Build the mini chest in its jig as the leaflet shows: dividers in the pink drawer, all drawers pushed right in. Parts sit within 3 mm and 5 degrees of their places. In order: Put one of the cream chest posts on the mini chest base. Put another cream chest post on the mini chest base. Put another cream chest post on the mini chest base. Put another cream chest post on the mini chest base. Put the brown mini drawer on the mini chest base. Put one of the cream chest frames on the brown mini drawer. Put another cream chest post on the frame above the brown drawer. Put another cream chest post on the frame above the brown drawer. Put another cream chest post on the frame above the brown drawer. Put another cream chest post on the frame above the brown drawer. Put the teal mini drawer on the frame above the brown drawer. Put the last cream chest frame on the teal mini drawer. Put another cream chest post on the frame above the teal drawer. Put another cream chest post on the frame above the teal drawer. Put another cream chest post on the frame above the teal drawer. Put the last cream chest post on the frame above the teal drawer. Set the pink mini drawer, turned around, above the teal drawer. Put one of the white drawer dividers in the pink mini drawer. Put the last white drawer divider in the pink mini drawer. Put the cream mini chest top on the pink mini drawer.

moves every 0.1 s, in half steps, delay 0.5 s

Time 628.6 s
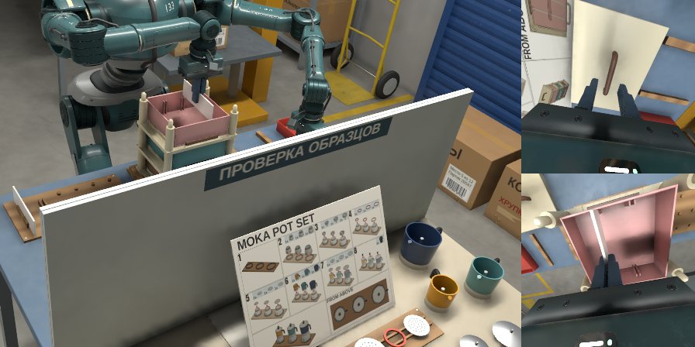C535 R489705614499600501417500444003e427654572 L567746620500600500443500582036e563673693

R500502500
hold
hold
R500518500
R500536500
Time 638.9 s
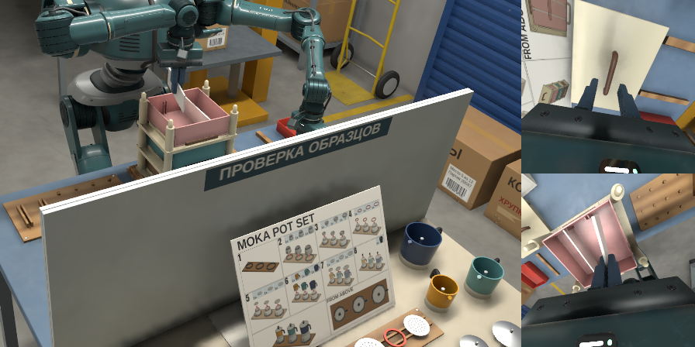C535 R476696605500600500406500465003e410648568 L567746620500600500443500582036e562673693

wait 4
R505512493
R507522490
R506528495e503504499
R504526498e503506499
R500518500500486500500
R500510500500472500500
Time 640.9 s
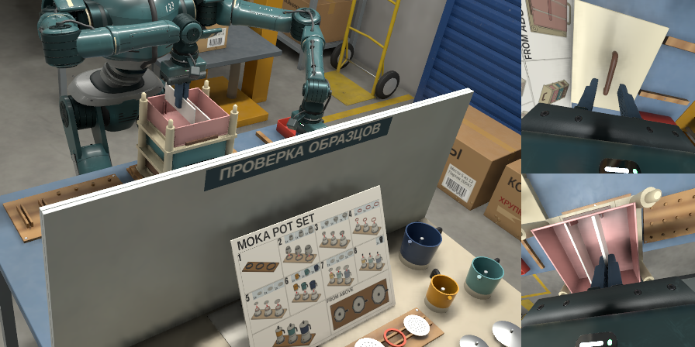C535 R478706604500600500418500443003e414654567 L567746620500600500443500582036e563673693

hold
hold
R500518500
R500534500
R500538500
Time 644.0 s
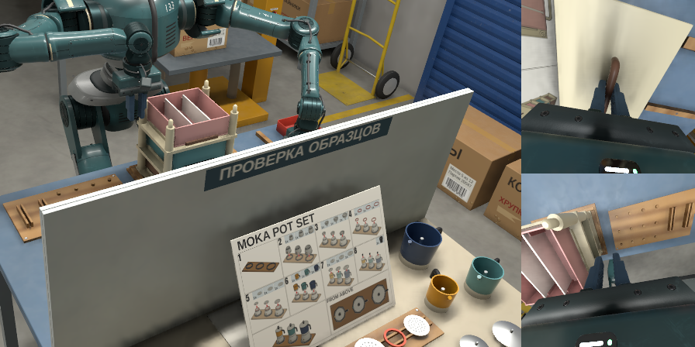C535 R449709584501600500418501443018e380660563 L566760620500600500443500582011e562679691

R450530466 L467396495
R474516482 L461398493
R492506494 L460396492e493454495
L460396492e491452492
L461396493e490454490
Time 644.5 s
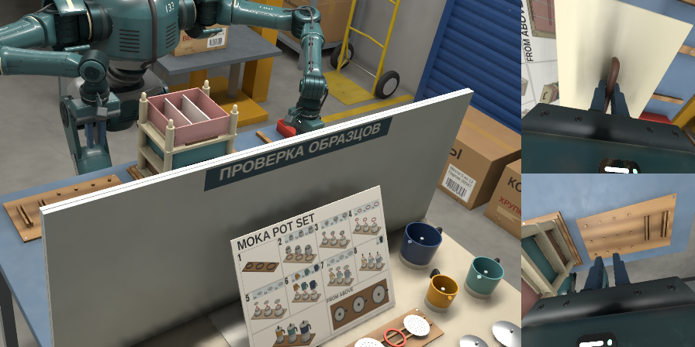C535 R427722569500600501418500443018e354670571 L565740620501600500442500582011e563672693

L461398493
L458402493499500502500
L448422491
L433444488
L414470485e482472466
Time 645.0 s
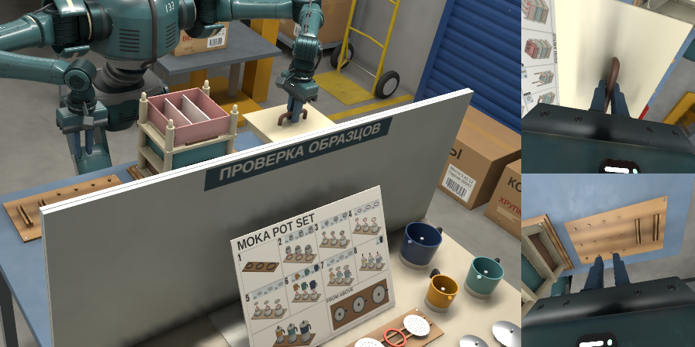C535 R422725565500600500418500443018e348672575 L554712618501600500442500582011e561660693

L399488482e478472458
L393496480e475478451
L393496480e471480446
L393496480e466480443
L391496482e460478441
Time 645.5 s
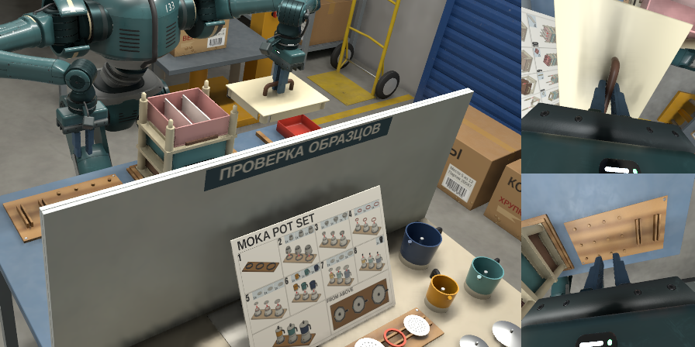C535 R422725565500600500418500443018e348672575 L542692616500600500442500582011e558650688

L391496482e456478441
L394494481e451480440
L412496484e454484450
L435498489e463488465
L466498494
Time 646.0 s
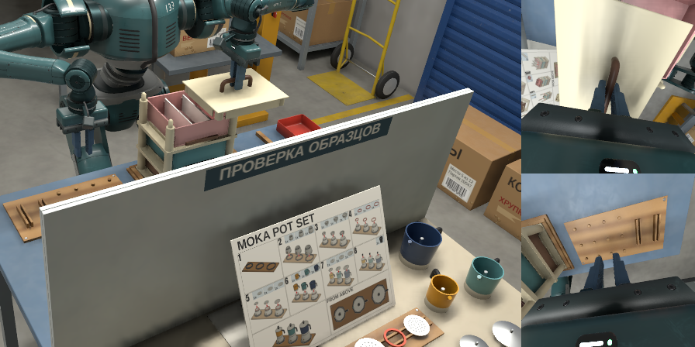C535 R422725565500600500418500443018e348672575 L510690609501600500442500582011e550644674

hold
hold
hold
hold
hold
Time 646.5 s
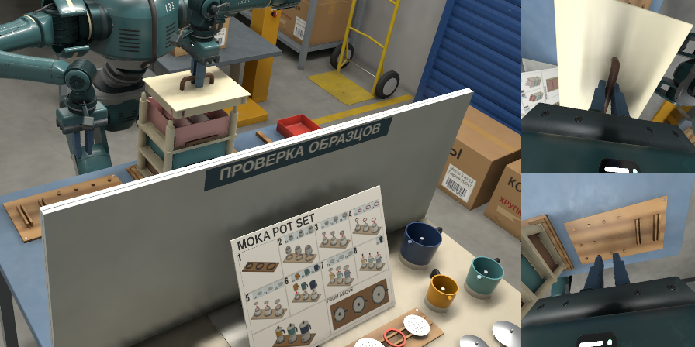C535 R422725565500600500418500443018e348672575 L487689605500600500443500582011e539639660

hold
L494502508
L489506517
L488506518
L490506515503500499500
L493508510
L495512507
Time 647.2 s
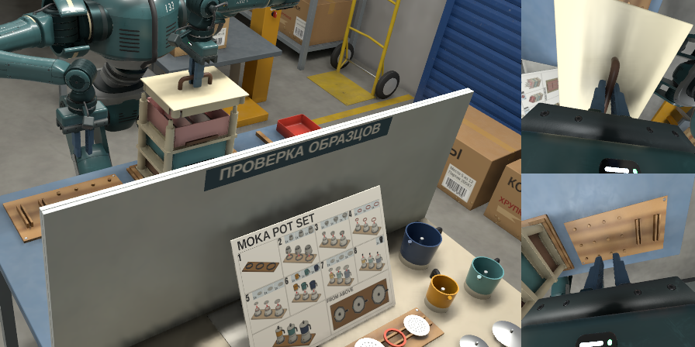C535 R422725565500600500418500443018e348672575 L486689605500600500443500582011e538639659

L498516503
L502520501
L500522500
L500522500
L500522500
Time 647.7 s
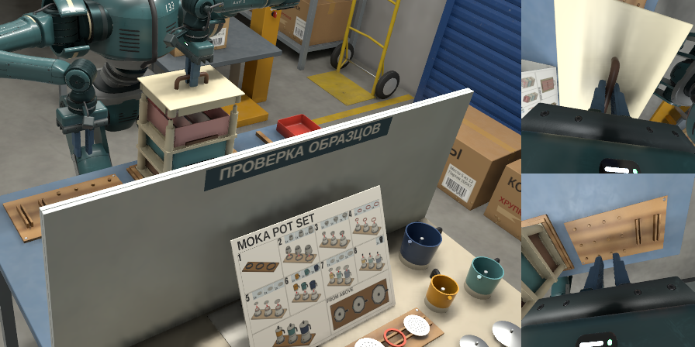C535 R422725565500600500418500443018e348672575 L484691609500600501442500582011e538639659

L500520500
L500512500
hold
hold
L500502500500500500515
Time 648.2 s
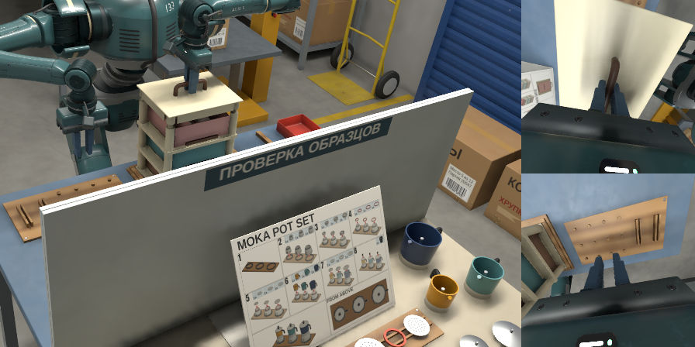C535 R422725565500600500418500443018e348672575 L483697609500600501442500582011e539642659

hold
hold
hold
L500490500
L500474500e495482507
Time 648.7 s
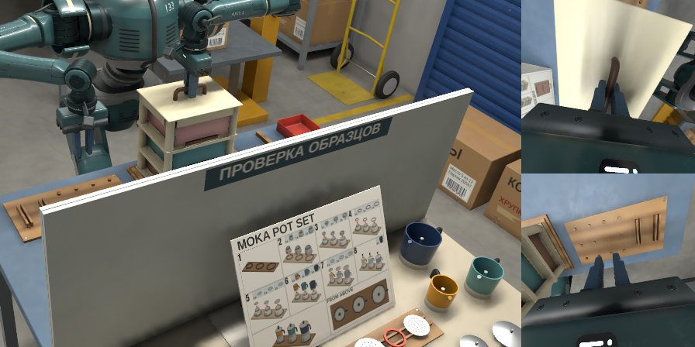C535 R422725565500600500418500443018e348672575 L484699609500600501443500582011e540643658

L507456505
L517444511
L531442521
L546448532
L550460534
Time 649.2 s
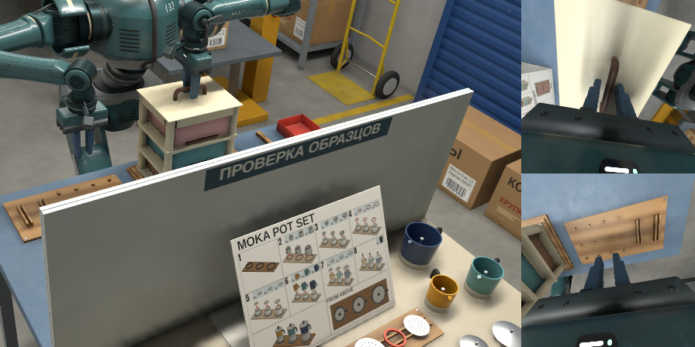C535 R422725565500600500418500443018e348672575 L484698609500600501443500582026e540643658

L540472527e521492541
L523482516
L510492507
hold
hold
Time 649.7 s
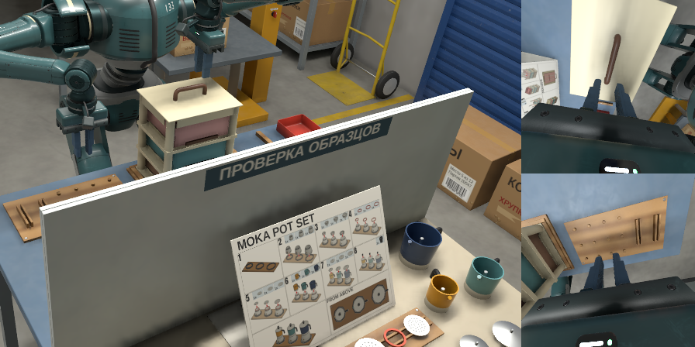C535 R422725565500600500418500443018e348672575 L490685614500600500443500582026e543638666

hold
hold
hold
hold
hold
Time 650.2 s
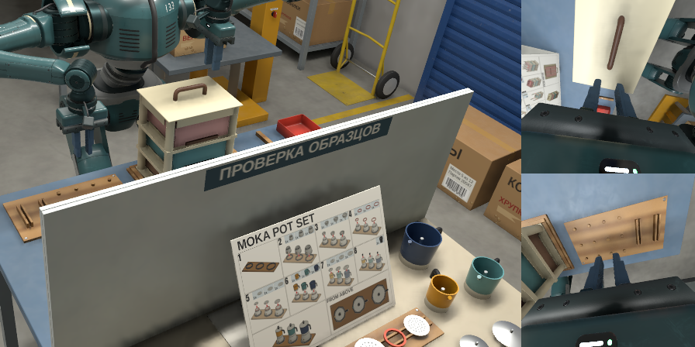C535 R422725565500600500418500443018e348672575 L496681618500600501443500582026e546637672

hold
hold
hold
hold
hold
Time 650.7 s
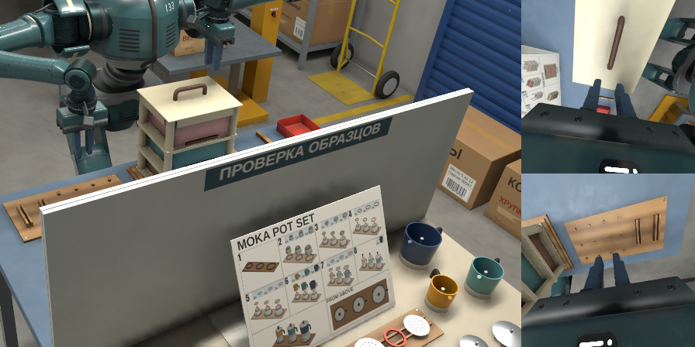C535 R422725565500600500418500443018e348672575 L496681618500600501442500582026e546637672

done
